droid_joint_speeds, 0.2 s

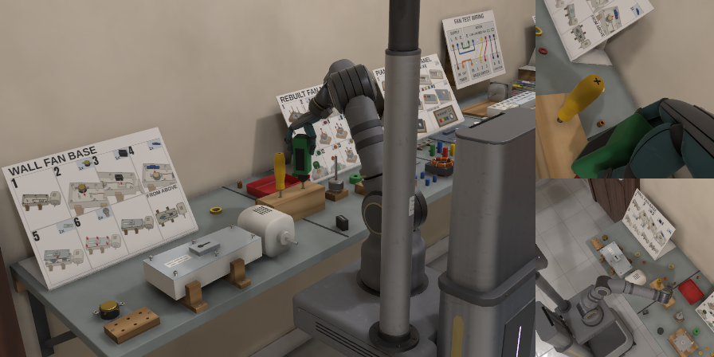R joints 4 26 -40 86 54 67 -82, 503 -188 183, -3 0 -100, 91 42 -2, 42, tips 12 11 105, 18 65 105, 3 66 106. Torso joints 458. Base. Camera -585 907 703, 70 -62 -36, -68 -73 -5

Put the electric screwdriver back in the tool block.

[0.00, 0.00, 0.00, 0.00, 0.00, 0.00, 0.00, 0.29, -0.003, -0.052, -0.005, 0.000, 0.050, 0.000, 0.000, 0.049, 0.000, 0.000, 0.000, 0.000, 0.00]
